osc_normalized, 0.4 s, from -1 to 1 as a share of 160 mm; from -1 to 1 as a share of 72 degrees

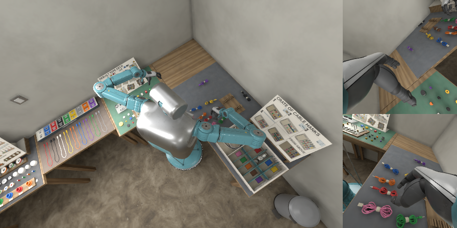R 301 -217 123, -30 15 -94, 70 71 -11, 17, tips 15 24 124, 15 69 126, 7 43 74. L 348 345 308, 0 0 -100, -83 56 0, 96, tips 15 12 123, 21 -106 124, 4 -106 125. Base. Camera -209 -330 1450, 27 32 -91, 45 -88 -17

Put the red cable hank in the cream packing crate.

[0.065, 0.260, -0.202, 0.042, -0.063, 0.135, 0.64, 0.000, 0.000, 0.000, 0.000, 0.000, 0.000, 0.000, 0.000, 0.000, 0.000, 0.000, 0.000, 0.000, 0.000, 0.000, -1.00, 0.000, 0.000, 0.000, 0.000, 0.000, 0.000, 0.000, 0.000, 0.000, 0.000, 0.000, 0.000]
